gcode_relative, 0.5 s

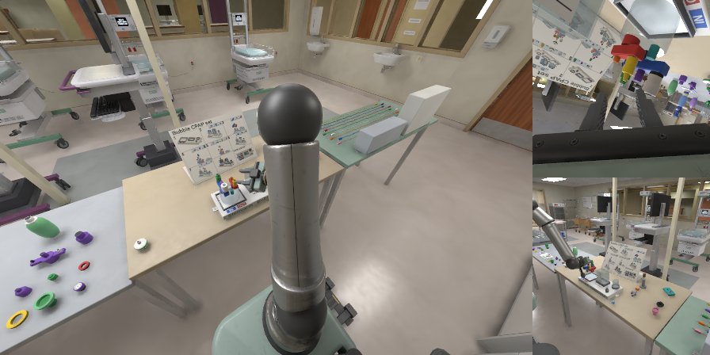R 513 -84 194, 78 51 -36, -62 63 -46, 39. Base. Camera 2 107 705, 61 -38 -69, -52 -85 0

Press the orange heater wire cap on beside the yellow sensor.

G91 G1 X18.6 Y-4.6 Z11.7 A-24.1 B-4.3 C15.4 S38.6
